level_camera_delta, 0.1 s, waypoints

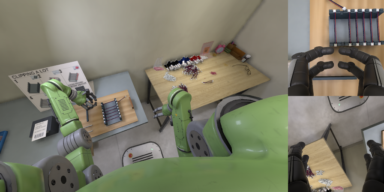R 147 599 229, 0 99 10, -100 -1 4, 126, tips 18 -79 144, 18 79 144, -18 79 144, -18 -78 144. L -357 620 327, 41 90 14, 32 0 -95, 8, tips 18 12 131, 18 -12 130, -18 -12 130, -18 12 131. Base. Camera 720, 0 85 53, 100 0 0

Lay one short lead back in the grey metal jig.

R499500499500499500500t500500500i500500500m500501500r500500499 L500500499501504502503t500501500i500498500m500498500r500500500 B500500500
